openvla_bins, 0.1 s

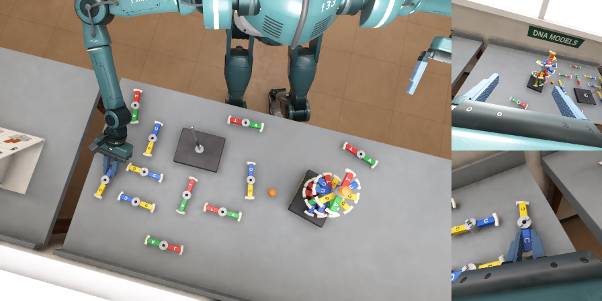R -382 69 1099, -29 81 51, -92 -38 7, 17. L 488 -126 768, -25 90 36, -96 -29 5, 110. Base. Camera 1110, 1 -20 -98

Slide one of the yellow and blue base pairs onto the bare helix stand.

128 128 128 128 128 128 0 128 128 128 128 128 128 255 128 128 128
